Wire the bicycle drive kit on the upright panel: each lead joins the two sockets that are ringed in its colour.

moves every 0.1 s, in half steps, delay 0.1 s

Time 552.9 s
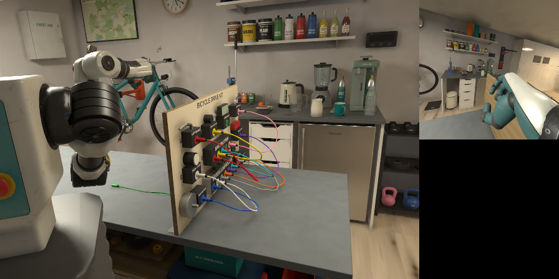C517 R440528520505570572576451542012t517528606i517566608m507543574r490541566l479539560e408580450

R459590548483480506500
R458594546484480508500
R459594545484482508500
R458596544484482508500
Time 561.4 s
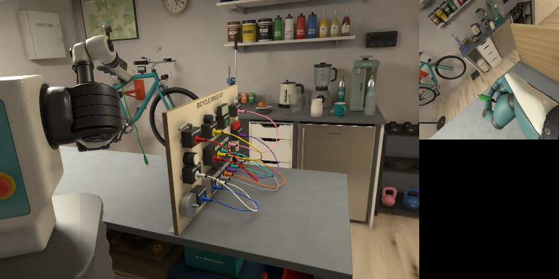C517 R406521559449546573586532540001t518534606i519556608m507545563r490543556l478542551e407555465

R455466515500504512500
R462472511501504509500
R474478506500502507500
R485486502
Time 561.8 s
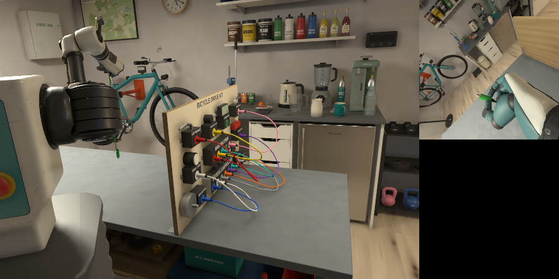C517 R397514563448542575584539537001t518534606i519556608m507545563r490543556l478542551e403546466

hold
hold
hold
hold
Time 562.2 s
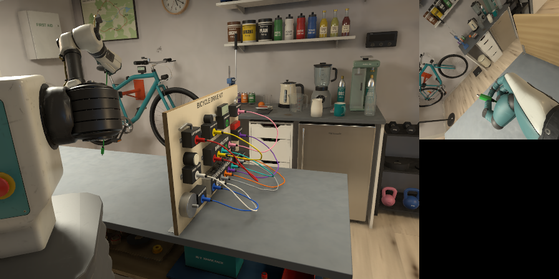C517 R395512564447541574584541537001t518534606i519556608m507545563r490543556l478542551e403544467

B499499501
B497498503
B493496505
B490493506
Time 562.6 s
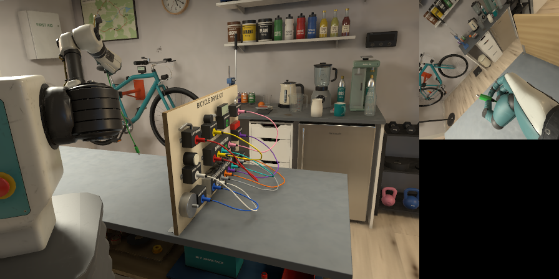C517 R394513564447541574583540538001t518534606i519556608m507545563r490543556l478542551e403544466

B488491508
B485489511
B482488513
B479486515
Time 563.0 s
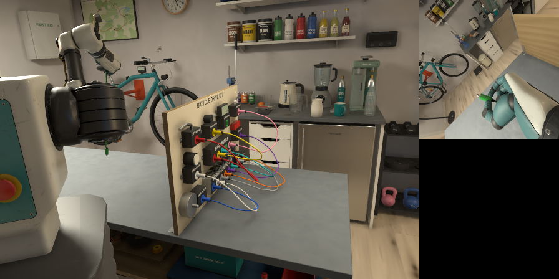C517 R395512559445541573583540539001t518534606i519556608m507545563r490543556l478542551e405544463

B478484517
B475482519
B472480520
B469478522
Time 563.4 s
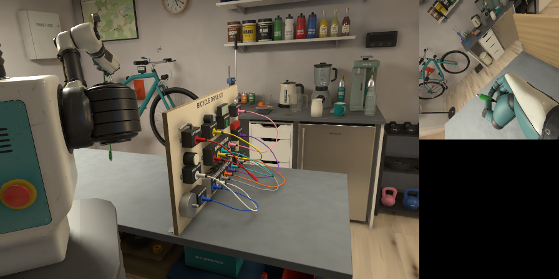C517 R395512552442541570581540543001t518534606i519556608m507545563r490543556l478542551e410544456

B468477524
B466476526
B464474527
B462472528
